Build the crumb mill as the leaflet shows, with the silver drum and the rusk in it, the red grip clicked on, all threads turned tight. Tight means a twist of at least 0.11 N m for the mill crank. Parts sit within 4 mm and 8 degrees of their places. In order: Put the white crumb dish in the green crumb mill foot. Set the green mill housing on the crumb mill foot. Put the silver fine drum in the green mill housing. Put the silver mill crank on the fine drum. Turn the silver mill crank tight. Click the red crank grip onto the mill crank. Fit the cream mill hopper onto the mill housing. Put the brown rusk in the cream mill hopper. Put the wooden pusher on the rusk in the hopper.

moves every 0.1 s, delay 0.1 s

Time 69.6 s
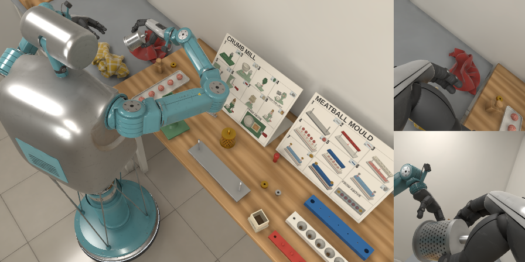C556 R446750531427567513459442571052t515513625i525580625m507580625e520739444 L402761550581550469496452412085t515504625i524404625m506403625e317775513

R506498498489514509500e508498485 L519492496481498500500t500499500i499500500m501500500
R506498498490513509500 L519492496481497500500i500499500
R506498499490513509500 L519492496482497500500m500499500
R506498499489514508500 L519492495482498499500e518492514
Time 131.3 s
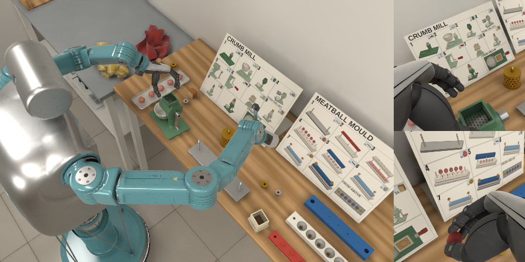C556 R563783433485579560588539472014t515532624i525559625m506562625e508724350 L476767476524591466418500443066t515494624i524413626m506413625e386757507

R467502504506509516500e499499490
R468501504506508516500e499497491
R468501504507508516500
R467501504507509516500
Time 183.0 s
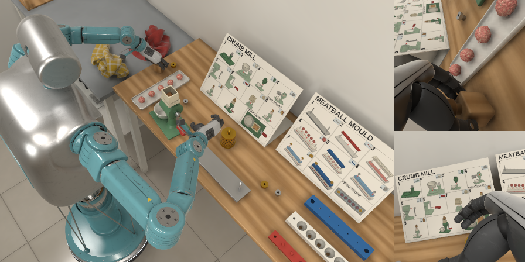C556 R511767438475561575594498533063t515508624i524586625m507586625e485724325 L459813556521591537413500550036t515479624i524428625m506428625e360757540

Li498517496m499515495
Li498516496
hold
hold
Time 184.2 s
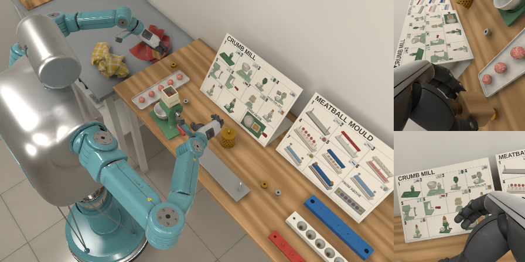C556 R511768438475561575594498533063t515508624i524586625m507586625e485724325 L460782551523590536414501552036t516479624i524428625m506428625e359745545

L508464460500506499500
L510472455500507499500
L511476452500507498500
L511479450500508498500
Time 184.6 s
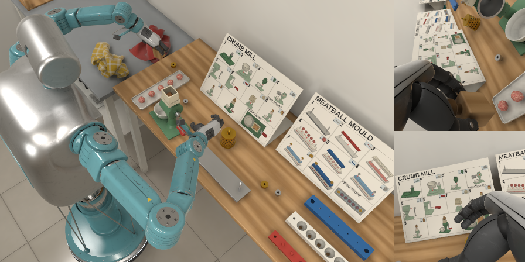C556 R511767438475561575594498533063t515508624i524586625m507586625e485724325 L464769533528590534419502559036t516479624i524428625m506428625e365742545

L510480450500508498500
L510480450500508498500
L510480450500507498500
L510480449500507498500
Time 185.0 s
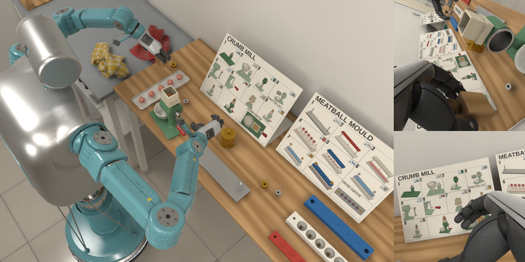C556 R511767438475561575594498533063t515508624i524586625m507586625e485724325 L469761512534589531426504568036t516479624i524428625m506428625e375740543

L511480449500508498500
L511480450500508498500e533488489
L511481450500508499500
L510481450500508498500
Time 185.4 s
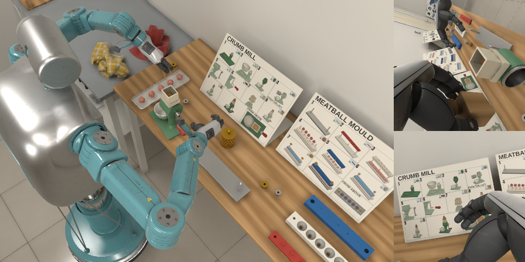C556 R511767438476561575594498533063t515508624i524586625m507586625e485724325 L474753491539588528434505575036t516479624i524428625m506428625e389736539

L510485452500507498500
L509490457500506498500
L506502472500505499500t502470491m500514496
L502511486
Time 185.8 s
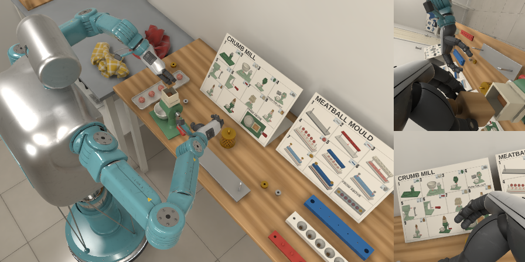C556 R511767438475561575594498533063t515508624i524586625m507586625e485724325 L478749474543587524442506581036t516479624i524428625m506428625e400733532

L500510496
L500504499
hold
hold
hold
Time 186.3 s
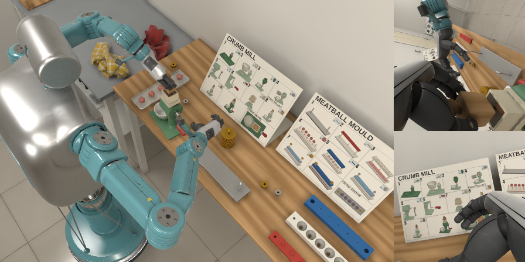C556 R511767438475561575594498533063t515508624i524586625m507586625e485724325 L478751473543587524442507581036t515479624i524428625m507428625e400735532

L500501501
L500503500500499500500
L501505500
L501505500501499501500
L501504500
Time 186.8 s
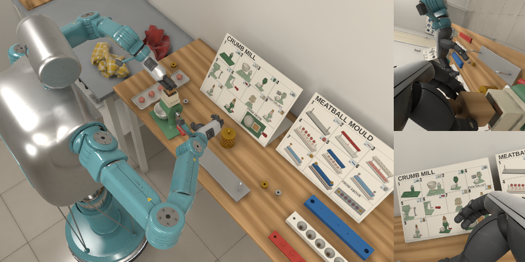C556 R511767438475561575594498533063t515508624i524586625m507586625e485724325 L478753473543587524441506581036t515479624i524428625m507428625e400736532

L501504500
L499504500
L497502501
L496500501
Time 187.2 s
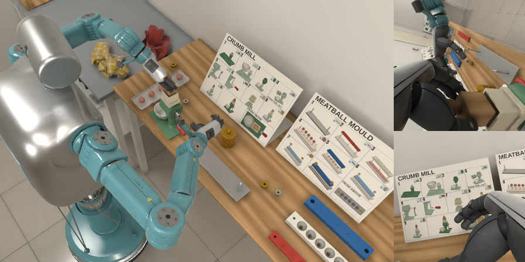C556 R511767438475561575594498533063t515508624i524586625m507586625e485724325 L478755473542587525441505581036t515479624i524428625m507428625e400737532

L498500500500499501500
L501501499500499503500
L503501499500500505500
L503502500500501506500
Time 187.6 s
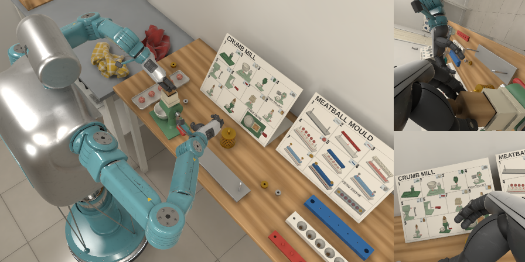C556 R511767438475561575594498533063t515508624i524586625m507586625e485724325 L477755473540588526440504580036t515479624i524428625m507428625e401736531

L503502500501500506500
L502503500501500505500
L502504499
L501505500
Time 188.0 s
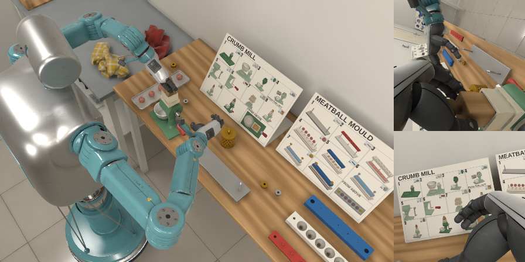C556 R511767438475561575594498533063t515508624i524586625m507586625e485724325 L478756473533591526441499580036t515479624i524428625m507428625e403735530

L500506500
L500505500
L501505500
L501505500
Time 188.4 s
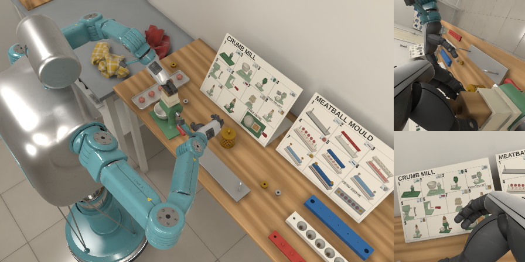C556 R511767438475561575594498533063t515508624i524586625m507586625e485724325 L478758473533591526441499580036t515479624i524428625m507428625e403736530

L500505500
L500504500
hold
hold
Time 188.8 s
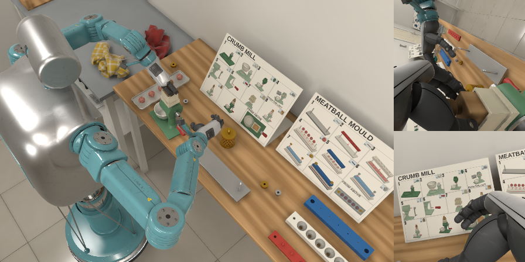C556 R511767438475561575594498533063t515508624i524586625m507586625e485724325 L479760473533591526441499580036t515479624i524428625m507428625e403737530

hold
Lt502482496i499510498m500509498
Lt500497500i500502500m500502500
Lt500501500i500499500m500499500
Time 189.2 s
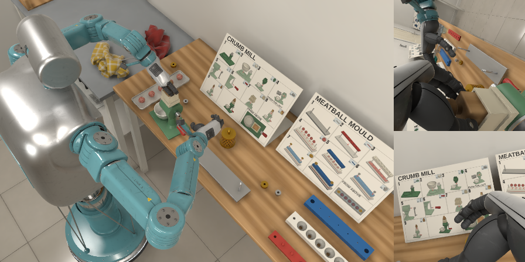C556 R511767438475561575594498533063t515508624i524586625m507586625e485724325 L479760473533591526440499580037t515480624i524428625m507428625e403737530

Lt500501500i500498500m500498500
Lt500501500i500498500m500498500
Lt500502500i500498500m500498500
Lt500507500i500493500m500493500
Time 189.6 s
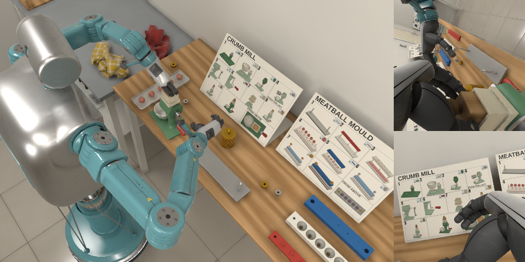C556 R511767438475561575594498533063t515508624i524586625m507586625e485724325 L479760473533591526441499580042t515482625i524426626m507426625e403737530

Lt500505500i500494500m500494500
hold
hold
L500497500t500503500i500497500m500497500
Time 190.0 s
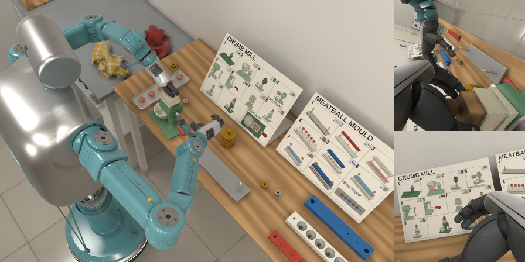C556 R511767438475561575594498533063t515508624i524586625m507586625e485724325 L479760473533591526440499580053t515487625i524420626m507419625e403737530

L499489499t500504500i500496500m500496500
L498480498
L497474497
L497474497
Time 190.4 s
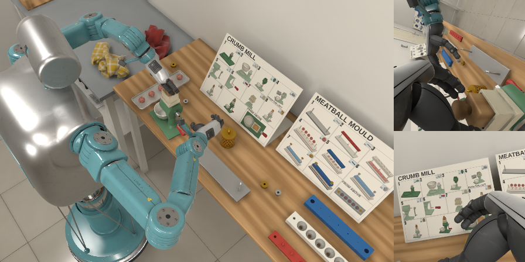C556 R511767438475561575594498533063t515508624i524586625m507586625e485724325 L478753472533591526440499580060t515491625i524416626m507416625e404733529

L497477498
L498484499
L499492499
hold
